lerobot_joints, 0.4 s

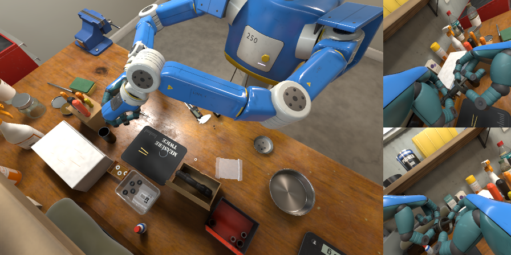R joints 27 61 -23 118 -157 33 -50, 643 -175 206, 51 85 -17, 86 -51 0, 19, tips 17 23 107, 17 70 108, 6 45 65. L joints 92 17 -56 62 64 -74 33, 662 -147 199, -1 -1 -100, -87 50 1, 2, tips 18 -34 106, 18 -57 108, 7 -45 63. Torso joints 575. Base. Camera 738 168 688, -34 -28 -90, -63 78 0
{"right_j1.pos": 26.9, "right_j2.pos": 61.4, "right_j3.pos": -23.0, "right_j4.pos": 118.4, "right_j5.pos": -156.7, "right_j6.pos": 32.7, "right_j7.pos": -50.2, "right_grip.pos": 20, "right_thumb_x.pos": 16.6, "right_thumb_y.pos": 23.2, "right_thumb_z.pos": 106.7, "right_index_x.pos": 16.9, "right_index_y.pos": 69.7, "right_index_z.pos": 107.9, "right_middle_x.pos": 6.4, "right_middle_y.pos": 44.5, "right_middle_z.pos": 65.4, "left_j1.pos": 91.7, "left_j2.pos": 16.6, "left_j3.pos": -55.6, "left_j4.pos": 62.4, "left_j5.pos": 64.0, "left_j6.pos": -74.2, "left_j7.pos": 33.0, "left_grip.pos": 2, "left_thumb_x.pos": 18.2, "left_thumb_y.pos": -33.8, "left_thumb_z.pos": 106.3, "left_index_x.pos": 18.5, "left_index_y.pos": -56.6, "left_index_z.pos": 107.9, "left_middle_x.pos": 6.7, "left_middle_y.pos": -44.7, "left_middle_z.pos": 63.0, "t1.pos": 575.2, "forward.pos": 0.0, "left.pos": 0.0, "turn_left.pos": 0.0}

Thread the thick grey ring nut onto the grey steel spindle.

{"right_j1.pos": 26.9, "right_j2.pos": 57.8, "right_j3.pos": -22.2, "right_j4.pos": 117.5, "right_j5.pos": -156.5, "right_j6.pos": 34.1, "right_j7.pos": -53.6, "right_grip.pos": 16, "right_thumb_x.pos": 17.2, "right_thumb_y.pos": 25.2, "right_thumb_z.pos": 105.2, "right_index_x.pos": 16.9, "right_index_y.pos": 65.9, "right_index_z.pos": 106.8, "right_middle_x.pos": 6.4, "right_middle_y.pos": 44.6, "right_middle_z.pos": 65.4, "left_j1.pos": 91.8, "left_j2.pos": 16.5, "left_j3.pos": -55.5, "left_j4.pos": 62.3, "left_j5.pos": 64.1, "left_j6.pos": -74.2, "left_j7.pos": 33.0, "left_grip.pos": 0, "left_thumb_x.pos": 18.5, "left_thumb_y.pos": -36.6, "left_thumb_z.pos": 105.0, "left_index_x.pos": 19.2, "left_index_y.pos": -52.4, "left_index_z.pos": 105.4, "left_middle_x.pos": 6.6, "left_middle_y.pos": -44.3, "left_middle_z.pos": 63.6, "t1.pos": 575.9, "forward.pos": 0.0, "left.pos": 0.1, "turn_left.pos": 0.0}
